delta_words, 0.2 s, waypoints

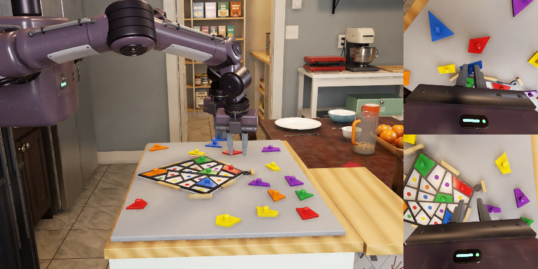R 94 348 1024, 5 97 23, 98 0 -20, 27. L 54 358 1216, 0 100 0, 74 0 -67, 13. Base. Camera 443, -1 28 96, 100 2 0

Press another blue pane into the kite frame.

R right 44 up 1 near 55 tipaway 3 cw 12 tipright 1 L left 35 down 1 near 52 cw 6 close 13 B500500500
